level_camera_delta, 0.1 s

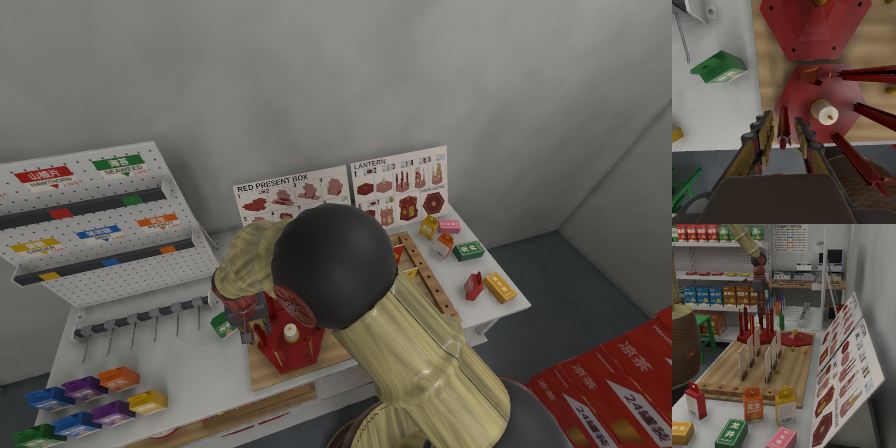R -213 812 314, 0 100 0, 95 0 31, 34. Camera 944, 0 75 66, 100 0 0

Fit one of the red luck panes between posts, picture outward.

R500470500
